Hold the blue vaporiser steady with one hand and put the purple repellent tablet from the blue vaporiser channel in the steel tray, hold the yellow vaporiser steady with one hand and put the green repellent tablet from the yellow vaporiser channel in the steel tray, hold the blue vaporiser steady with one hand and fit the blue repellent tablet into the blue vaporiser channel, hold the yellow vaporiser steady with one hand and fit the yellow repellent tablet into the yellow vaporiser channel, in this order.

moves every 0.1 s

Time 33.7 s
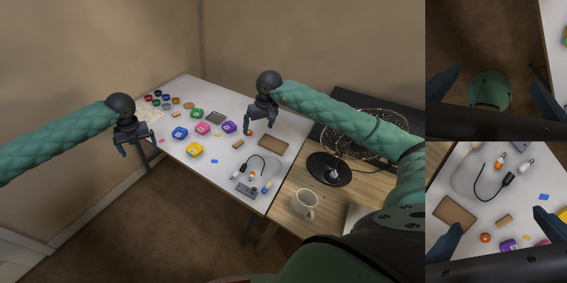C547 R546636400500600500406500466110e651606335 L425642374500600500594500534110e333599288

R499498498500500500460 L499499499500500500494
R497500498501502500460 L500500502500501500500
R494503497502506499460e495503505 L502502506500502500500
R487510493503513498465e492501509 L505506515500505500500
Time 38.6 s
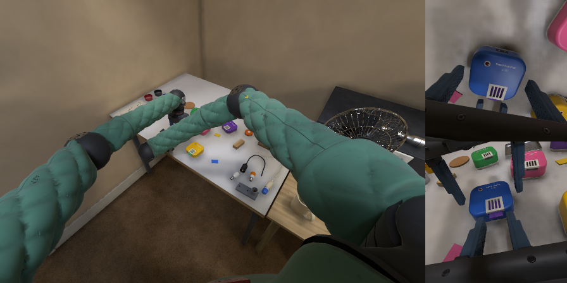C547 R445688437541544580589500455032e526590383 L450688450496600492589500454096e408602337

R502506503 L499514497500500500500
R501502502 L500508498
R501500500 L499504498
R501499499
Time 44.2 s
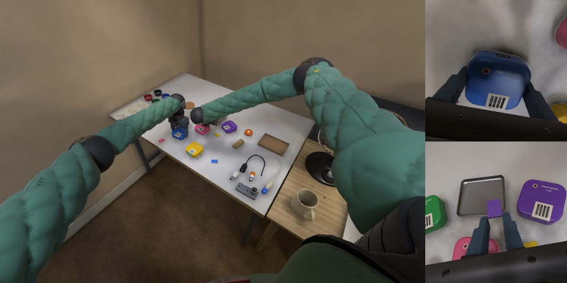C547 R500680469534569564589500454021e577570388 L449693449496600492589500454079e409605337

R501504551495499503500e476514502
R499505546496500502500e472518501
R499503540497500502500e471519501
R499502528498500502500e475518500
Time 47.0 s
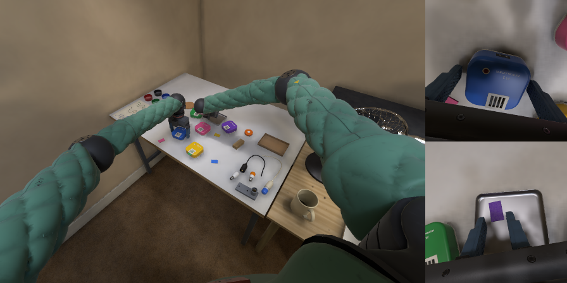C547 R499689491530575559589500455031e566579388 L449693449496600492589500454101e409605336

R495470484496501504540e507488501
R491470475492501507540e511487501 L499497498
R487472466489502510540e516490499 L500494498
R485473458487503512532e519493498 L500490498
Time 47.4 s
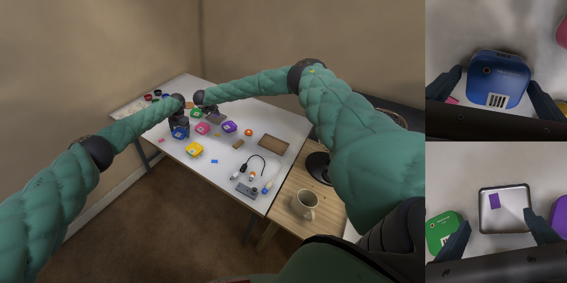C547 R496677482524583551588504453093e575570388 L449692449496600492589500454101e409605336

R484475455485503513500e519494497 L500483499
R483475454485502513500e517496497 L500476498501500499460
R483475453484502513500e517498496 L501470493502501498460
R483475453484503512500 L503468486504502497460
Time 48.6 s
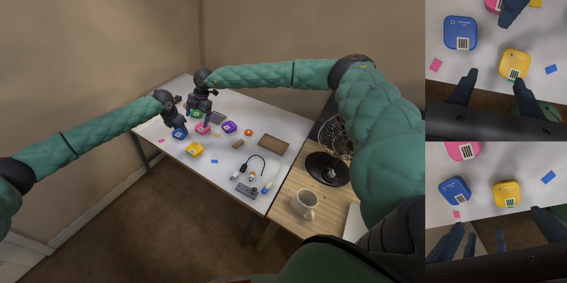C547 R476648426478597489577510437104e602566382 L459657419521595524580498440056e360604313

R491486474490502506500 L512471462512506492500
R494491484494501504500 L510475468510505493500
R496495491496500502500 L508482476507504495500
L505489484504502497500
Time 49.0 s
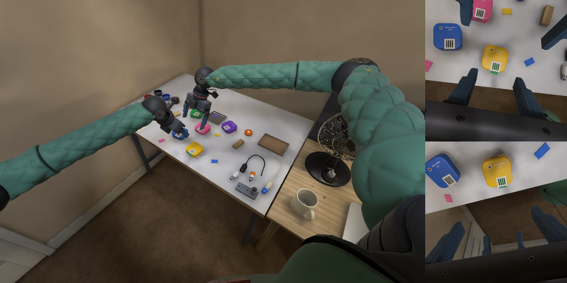C547 R474644419471594481575509434104e604568381 L463648407531588536576499435056e351607303

L503494492502501498500
R500499499
hold
hold
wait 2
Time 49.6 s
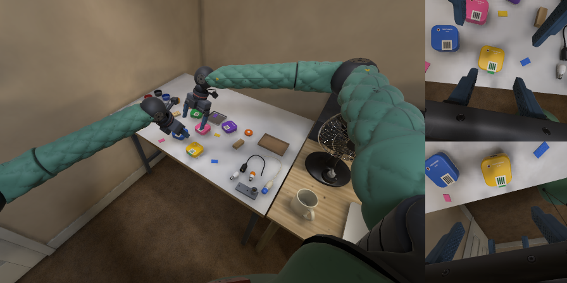C547 R474644419471594479575508434104e604568381 L464646405533587537575499434056e350608302

L499498498
L499497498
L499497498
hold
hold
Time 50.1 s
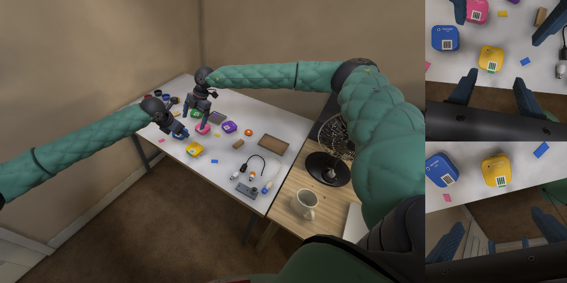C547 R474644419471594479575508434104e604568381 L464646404533587537575499434056e350607302

Re493498503
Re490489505
Re489480506
Re486476507
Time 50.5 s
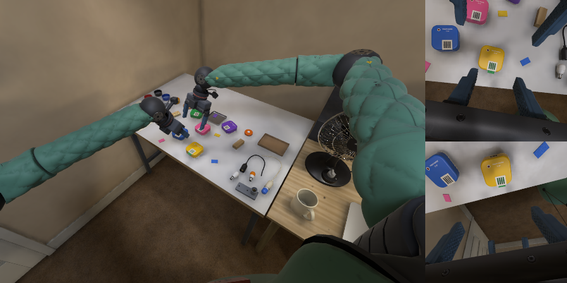C547 R474644419471594479575508434104e603562382 L464645404533587537575499434056e350607302

R499498498e486475506 Le503502502
Re485475506 Le503501502
Re484476506 Le503502502
Re484477505
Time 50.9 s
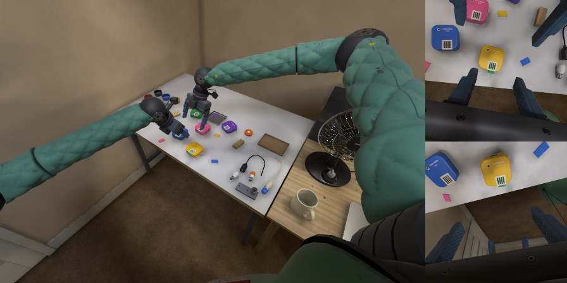C547 R474644419471594479575508434104e600550383 L464646404533587537575499434056e350607302

Re482477505
Re480477505
Re480476504
R499498499e478477504
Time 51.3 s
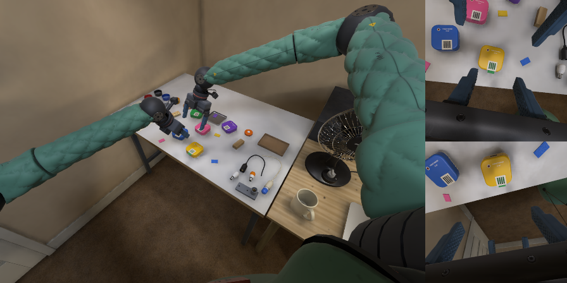C547 R474644419471594479575509434104e595537384 L464646404533587537575499434056e350607302

Re480485504
hold
hold
hold
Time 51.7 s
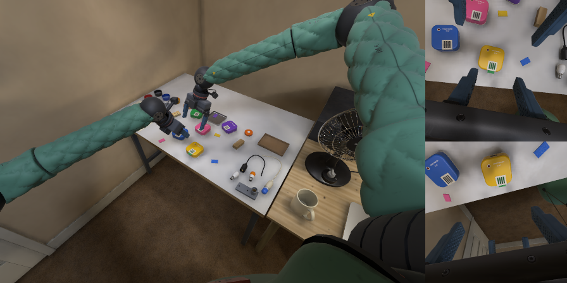C547 R474644419471594479575508434104e592532384 L464646404533587537575499434056e350607302

R500499499 L500500499
R500503499e493512503 L500504498e502504503
R499510498e493518503 L499510498e502511503
R499517498e494525503 L499516499e502519502
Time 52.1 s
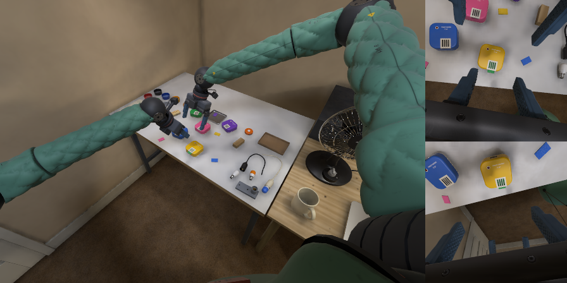C547 R474644419471594479575508434104e592531384 L464646404533587537575499434056e349606302

R499521499e494529503 L499521499e503523502
R500526499e493532504 L500526499e504527501
R500524499e493531503 L500524499e504526501
R500520499e494528503 L500520499e503523502
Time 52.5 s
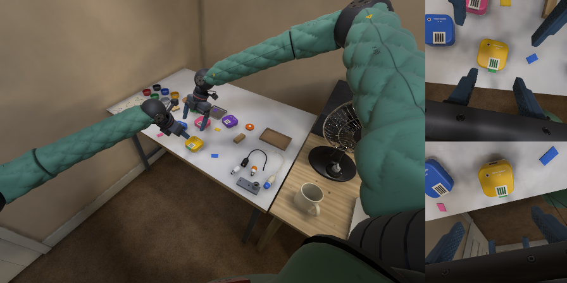C547 R474646419472594479575508434104e592533384 L464648404533587537575499434056e350608302

R500517499e494527503 L499518498e502522502
R500521498e494529503 L499521498e503525501
R499519498e494528503 L499519499e503523502
R499518499e494527503 L500518499e503522502
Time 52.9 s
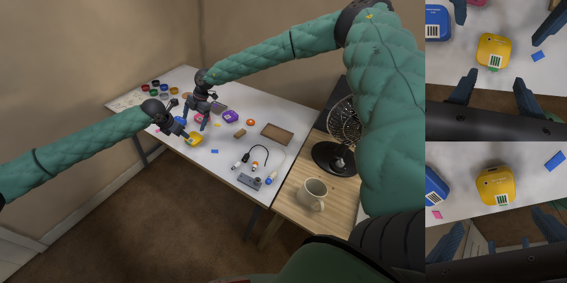C547 R474646419471594479575508434104e592533385 L464647404533587537575499434056e350608302

R500518499e494527503 L500518499e503522502
R500519499e494527503 L500520498e503522502
R499518499e494526503 L499518499e502521502
R499519498e494528503 L499519499e503523502
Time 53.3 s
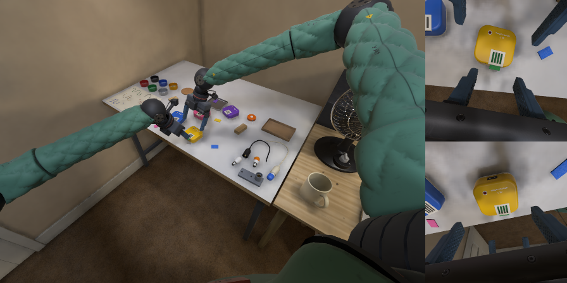C547 R474646419471594479575508434104e591531385 L464647405533587537575499434056e350606302

R500518498e494527503 L500518499e503523502
R500514499e495525502 L500515499e502520503
R500509499e495520502 L500509499e502515503
Re496513502
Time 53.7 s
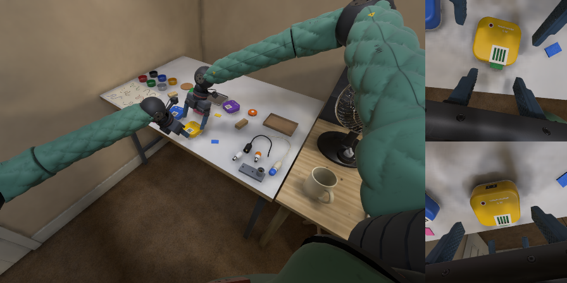C547 R474644419472594479575508434104e592531384 L464646405533587537575499434056e350606302

R499498499
hold
hold
hold
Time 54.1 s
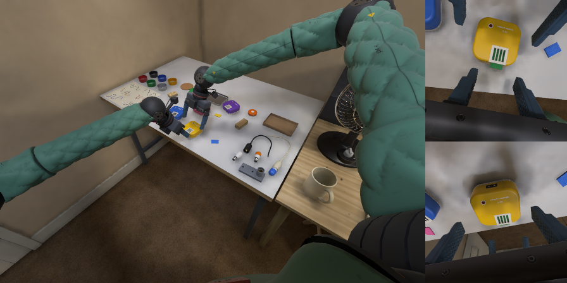C547 R474644419471594479575508434104e592532385 L464646405533587537575499434056e350607303

R500499499500500501500
R500498499499500502500 L499500499
R501498500497500504500 L499500499501500501500
R501497500495499506500 L500500500
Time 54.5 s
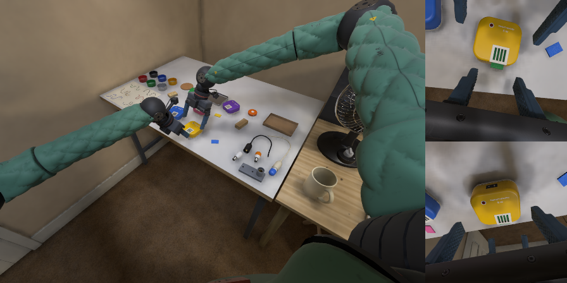C547 R474644420468592476575509434104e594534384 L464646405533587538575501434056e350607303

R502497501495499507500
R502497501495499507500
R501497500496499506500
R500498499498500504500
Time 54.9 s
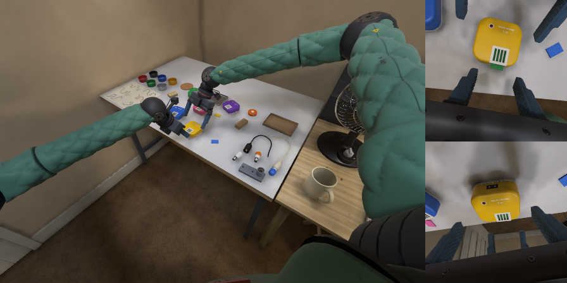C547 R475643420460587470575512435104e599541383 L464646405533587538575501434056e350607303

hold
hold
R499500498499500499500 L500500499500500499476
R499502498498500498492 L500503500
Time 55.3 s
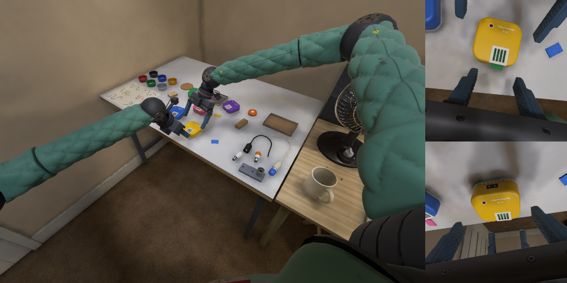C547 R474643420459586470574512434104e599541383 L464646405533586538575500434056e350607303

R498506497 L501507502500500500500
R497511496499499499500 L503509503
R497515496499499499500 L504510503
R497516496 L504508502
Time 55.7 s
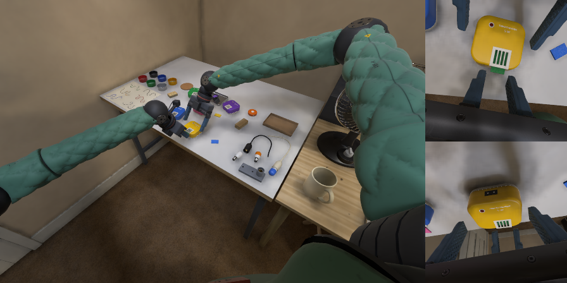C547 R473649419461586467575509435096e597544384 L465651407533587538575500434032e351609303

R497515495 L502505502
R497513495 L501501501
R497509496
R498505498
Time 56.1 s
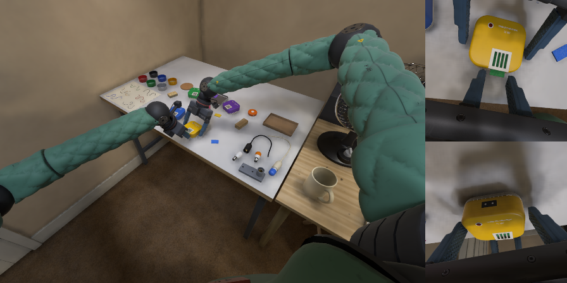C547 R472654418461586467575509435096e595547385 L466652407533587538575500434032e353610304

hold
hold
R500498498500500500476 L499498499500500500483
hold
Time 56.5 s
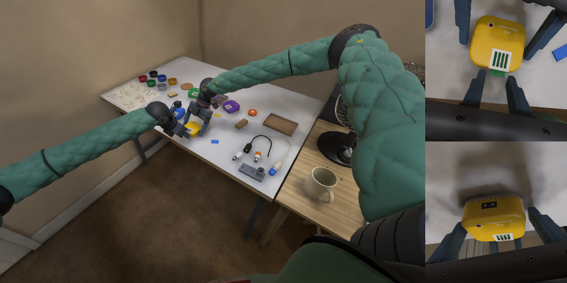C547 R472655418461586467575509435084e595547385 L466652407533587538575500434024e353610304

hold
R499499499 L500499499
hold
L500499499500500500493
hold
L500499499500500500504
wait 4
L499499497
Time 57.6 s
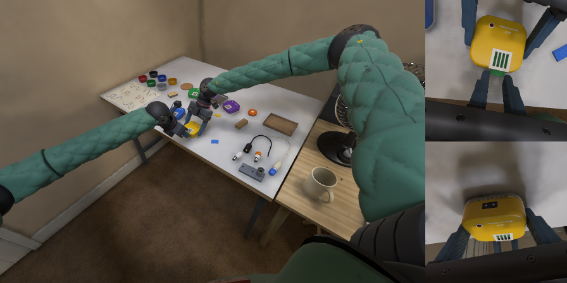C547 R472655418461586467575509435081e595548385 L466652407533587538575500434021e353610304

L497499495
L493499492
L491499489
L489498487
